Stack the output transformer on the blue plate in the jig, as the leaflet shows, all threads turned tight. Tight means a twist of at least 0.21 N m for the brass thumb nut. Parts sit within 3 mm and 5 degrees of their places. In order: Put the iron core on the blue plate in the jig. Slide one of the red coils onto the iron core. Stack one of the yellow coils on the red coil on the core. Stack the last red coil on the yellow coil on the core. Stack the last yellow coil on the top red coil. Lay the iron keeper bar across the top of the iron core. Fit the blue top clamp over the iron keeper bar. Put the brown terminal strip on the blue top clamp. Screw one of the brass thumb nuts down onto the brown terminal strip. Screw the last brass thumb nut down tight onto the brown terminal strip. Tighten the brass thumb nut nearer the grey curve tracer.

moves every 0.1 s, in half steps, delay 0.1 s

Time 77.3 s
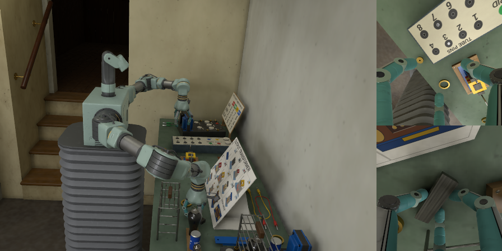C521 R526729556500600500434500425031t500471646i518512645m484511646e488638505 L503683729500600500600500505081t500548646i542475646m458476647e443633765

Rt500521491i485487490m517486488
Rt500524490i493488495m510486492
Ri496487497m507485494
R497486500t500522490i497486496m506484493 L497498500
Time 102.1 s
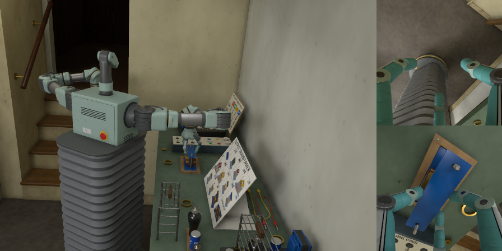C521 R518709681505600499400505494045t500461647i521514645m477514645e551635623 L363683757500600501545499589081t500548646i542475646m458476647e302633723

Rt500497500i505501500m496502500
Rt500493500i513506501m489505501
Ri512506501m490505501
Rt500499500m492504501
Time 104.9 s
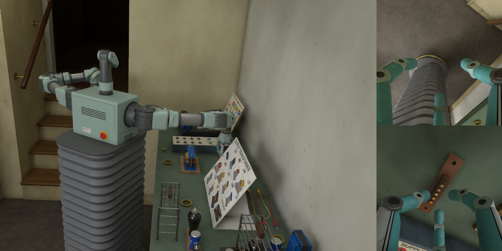C521 R571719698500600500401500483036t500474647i522513647m478512647e549640634 L363683756500600501545499589081t500548646i542475646m458476647e302633723

R497536497
R499540496
R499538496
R497532497
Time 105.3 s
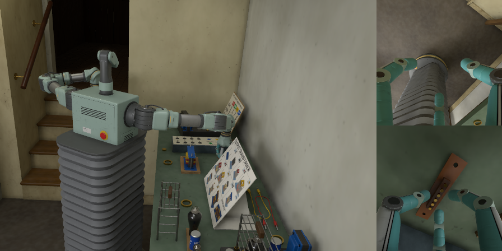C521 R571726698500600500401500483036t500474647i522513647m478512647e548644635 L363683756500600501545499589081t500548646i542475646m458476647e302633723

R497518497
hold
R500500497
Rt500505500i496498500m504498500
Ri495497500m505498500
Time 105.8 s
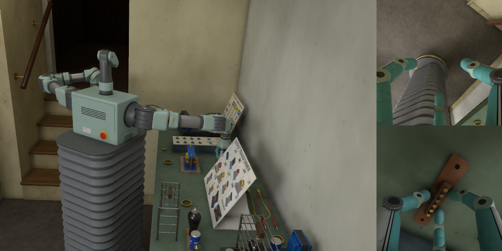C521 R571728698500600500401500483035t500474647i522513647m478512647e548645635 L363683756500600501545499589081t500548646i542475646m458476647e302633723

Rt500506500m505498500
Rt500506500i495497500m505497500
Rt500505500i495497500m505497500
Rt500501500i495497500m505497500
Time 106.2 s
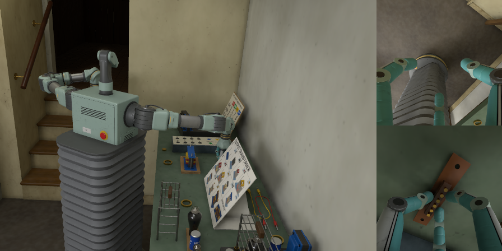C521 R571728698500600500401500483023t500481647i517510647m483510647e548645635 L363683756500600501545499589081t500548646i542475646m458476647e302633723

Ri495497499m501500499
Ri494496499m500500499
hold
Ri495497500
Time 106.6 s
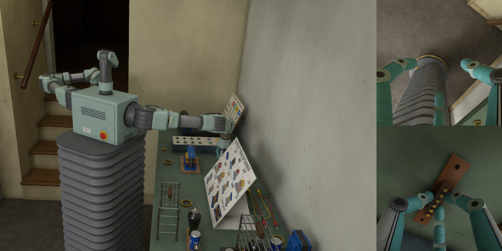C521 R571728698500600500401500483019t500480648i512508647m485509646e548645635 L363683756500600501545499589081t500548646i542475646m458476647e302633723

Rt500504498i499498499m501499499
Rt500508496i496496497m506496497
Rt500511495i494495495m508495496
Rt500509497i493494496
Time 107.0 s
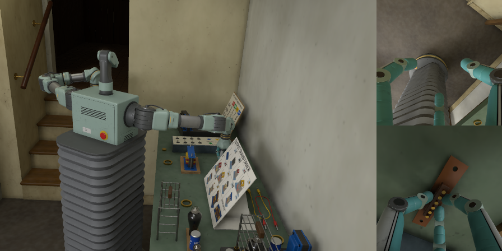C521 R571728698500600500401500483016t500480647i510508646m487508645e548646635 L363683756500600501545499589081t500548646i542475646m458476647e302633723

Rt500509497
hold
hold
R493480495
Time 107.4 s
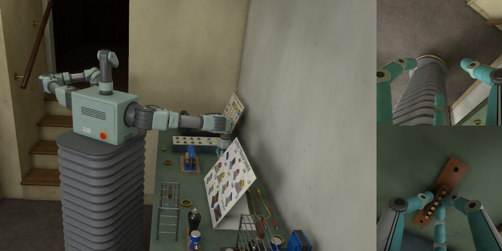C521 R571728698500600500401500483013t500480647i507507645m490508644e548645635 L363683756500600501545499589081t500548646i542475646m458476647e302633723

R486460493500502500500
R463438484
R438428476502504499500
R412428464500504497500
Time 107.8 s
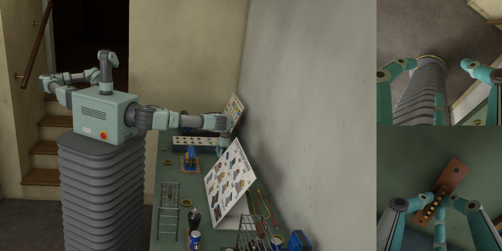C521 R568722697500600500401500484011t500481647i506507645m490507644e550641630 L363683757500600500545500589081t500548646i542475646m458476647e302633723

R399430459500506497500
R393432456499506498500
R390434456500506500500
R390434456500506500500e504466468
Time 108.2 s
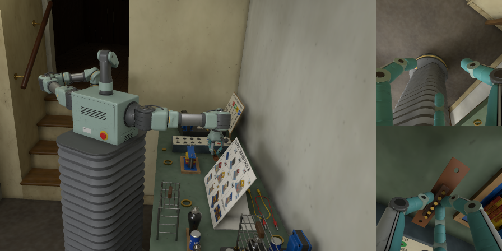C521 R552711691502600500401502487011t500481647i506507645m490507644e552635620 L363683756500600501545499589081t500548646i542475646m458476647e302633723

R390434456500506500500
R390434456499506498500
R389438454499506498500
R390452456
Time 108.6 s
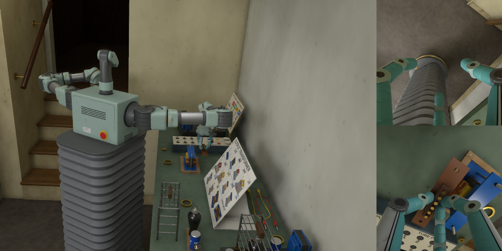C521 R534701684503600501400503491011t500481647i506507645m490507644e552629616 L363683756500600501545499589081t500548646i542475646m458476647e302632723

R397468458500506500500
R417488465500504500500
R439500473
R463504484500502500500
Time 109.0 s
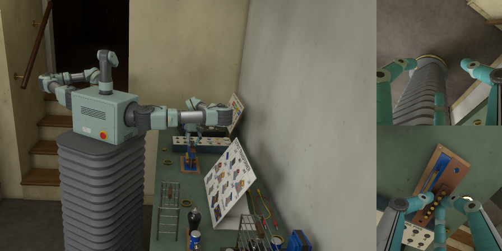C521 R518696678504600501400504494011t500481647i506507645m490507644e552629618 L363683756500600501545499589081t500548646i542475646m458476647e302633723

hold
hold
hold
hold
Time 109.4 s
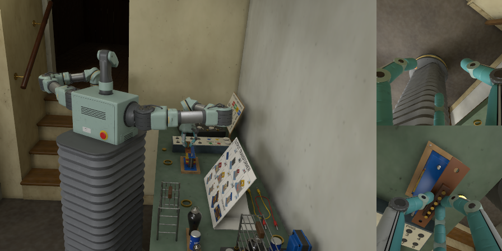C521 R514696676504600501400504494011t500481647i506507645m490507644e552629619 L363683756500600501545499589081t500548646i542475646m458476647e302633723

hold
hold
R500498497
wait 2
R514502507500498497500
R526504515501496494500
R532508520499496493500
R528508518499496493500i497494497m503498499
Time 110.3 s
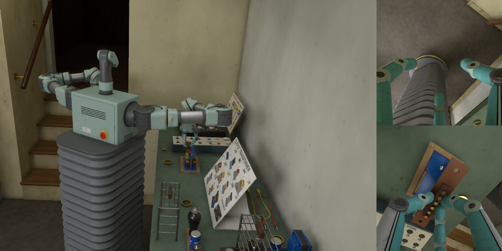C521 R516697677505600501400505494011t500481647i506507645m490507644e552629619 L363683756500600501545499589081t500548646i542475646m458476647e302633723

R517512512
R508516504
R503522500
R500528497502500499500
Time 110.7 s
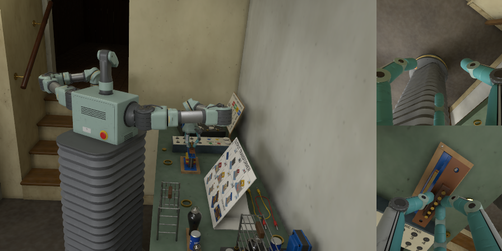C521 R520699680508600500401508492011t500481647i506507645m491507644e552630621 L363683757500600501545499589081t500548646i542475646m458476647e302633723

R499528498
R497526497
R500516497
Ri498493498m501497499
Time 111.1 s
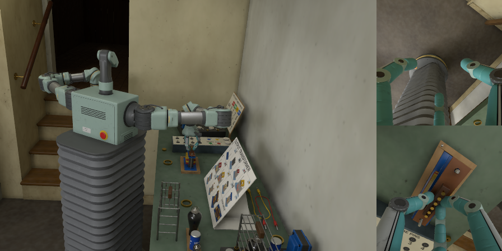C521 R520704680509600500401509492010t500482647i506507645m492507644e552633621 L363683757500600501545499589081t500548646i542475646m458476647e302633723

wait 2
Rt500504499i499497499m500498500
Rt500501500i500501500m500501500
Rt500499500i501501500m499501500
Rt500497500i503501500m497501500
Rt500496499i504501500m496502500
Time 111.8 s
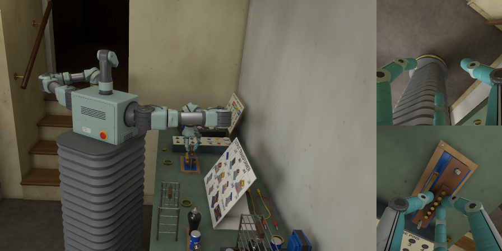C521 R520705680509600501401509492013t500480648i507508645m491508644e552633621 L363683757500600501545499589081t500548646i542475646m458476647e302633723

Rt500493499i512505501m491504501
Rt500496500i516505502m491504502
Rt500498500i517505502m491503502
Ri514504503m491502503
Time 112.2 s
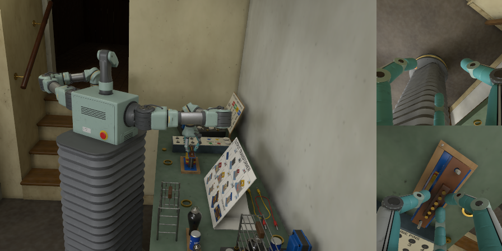C521 R520705680509600501401509492029t500474647i519512645m483511645e552633621 L363683756500600501545499589081t500548646i542475646m458476647e302633723

Ri511504502m492502502
R499492498t500497500i511505502m489504502e498488507
R497474500500498500500i510505502m490505502
R488458510498492501500t500498500m491504502
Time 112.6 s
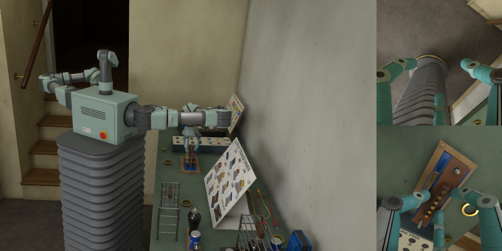C521 R520704680509600500401509492046t500472647i530516647m473514647e551631621 L363683756500600500545500589081t500548646i542475646m458476647e302633723

R473446527498482501500i497499500m500501500
R454456548497468503500i493497499m504499499
R435476569497454503500i492497499m505498499
R421498584495444504500
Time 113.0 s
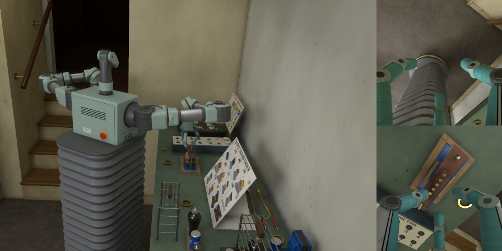C521 R515697685508600500402508481045t500472647i528515647m473515647e550628626 L363683756500600501545499589081t500548646i542475646m458476647e302633723

R413512593497438505500m502499500
R412518594497438505500
R410518595498438507500
R411520593499438506500
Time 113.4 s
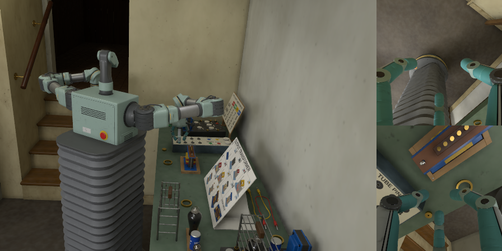C521 R499699703505600500417504445040t500472647i525514646m476514647e542627650 L363683757500600500545500589081t500548646i542475646m458476647e302633723

R411520593499436506500
R415530589499438506500
R420546582499444506500
R434568568501454504500
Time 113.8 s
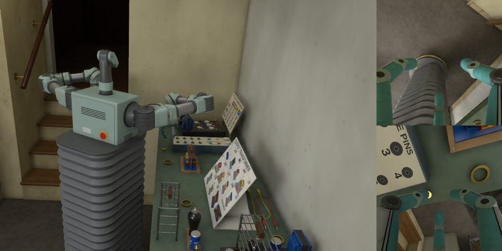C521 R485704718502600499441500419040t500472647i525514646m476514647e530630667 L363683757500600501545499589081t500548646i542475646m458476647e302633723

R451584551503464503500
R470584533501476502500
R483570517501486502500
R491546508
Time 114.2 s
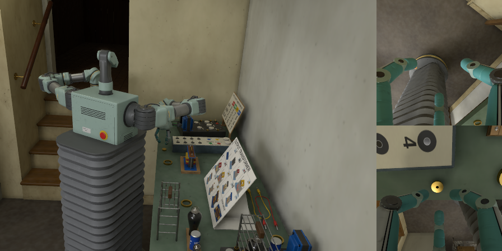C521 R478718726500600499456500410040t500472647i525514646m476514647e523639675 L363683757500600501545499589081t500548646i542475646m458476647e302633723

R496524501
hold
hold
hold
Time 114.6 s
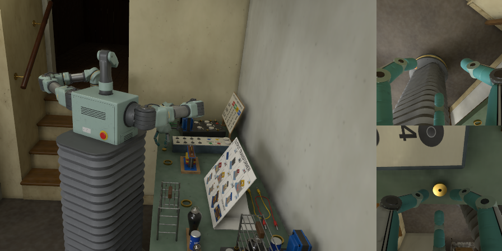C521 R477721726500600500457500410040t500472647i525514646m476514647e522641675 L363683757500600501545499589081t500548646i542475646m458476647e302633723

R503514497
R503530497
R503542497
R502540496
R502528496
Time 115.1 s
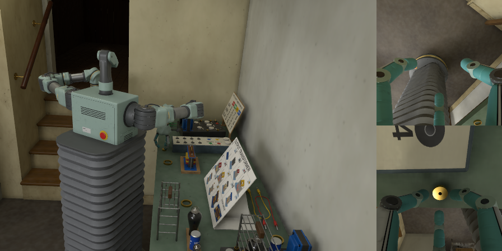C521 R478726727500600500457500410040t500472647i525514646m476514647e521645675 L363683757500600501545499589081t500548646i542475646m458476647e302633723

hold
hold
Rt500505500i497498500m504498500
Ri496498500
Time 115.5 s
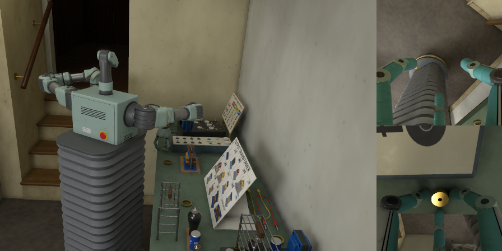C521 R478729726500600500457500410040t500472647i524514646m476514647e521646675 L363683757500600501545499589081t500548646i542475646m458476647e302633723

Rt500506500i496498500m505497500
Rt500506500i496498500m505497500
Rt500506500i496498500m505497500
Rt500500499i500499500m505497500
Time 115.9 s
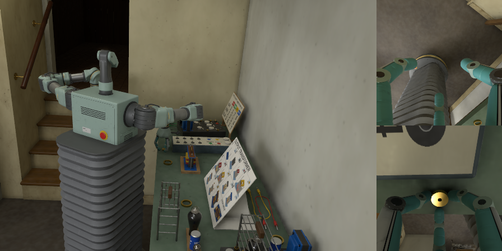C521 R478729726500600500457500410030t500478647i521512647m480511647e521646675 L363683757500600501545499589081t500548646i542475646m458476647e302633723

Rt500499499i501500500m505497500
Rm505497500
Rm505497500
R500498497m505497500
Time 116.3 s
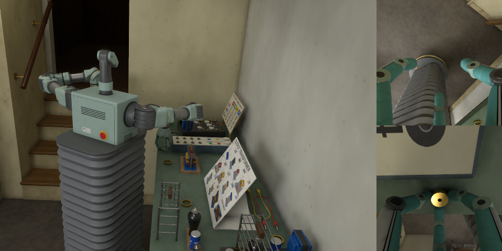C521 R478729726500600500457500410026t500478647i521512647m486508647e521646675 L363683757500600501545499589081t500548646i542475646m458476647e302633723

Rm505497500
Rt500502500i497498499m502499499
Rt500505498i492495497m505497496
Rt500509497i488493495m509495494
